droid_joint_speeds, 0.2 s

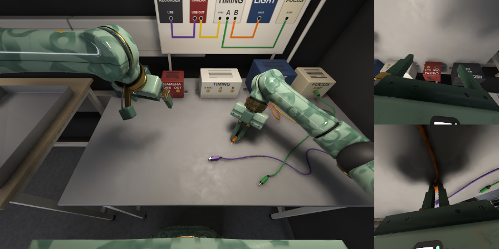R joints 59 36 -50 89 139 -133 -46, 449 -183 15, -41 33 -85, -63 -77 0, 10. L joints 113 38 -99 121 101 -89 97, 496 112 158, 41 -10 -90, 26 97 1, 110. Torso joints 285. Base. Head 0 52. Camera 163 0 463, 61 0 -79, 0 -100 0

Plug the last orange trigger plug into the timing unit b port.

[0.29, 0.13, -0.13, 0.15, 0.31, 0.01, 0.26, 1.00, 0.00, 0.00, 0.00, 0.01, 0.00, 0.00, 0.01, 0.00, 0.000, 0.000, 0.000, 0.00, 0.00, 0.00]
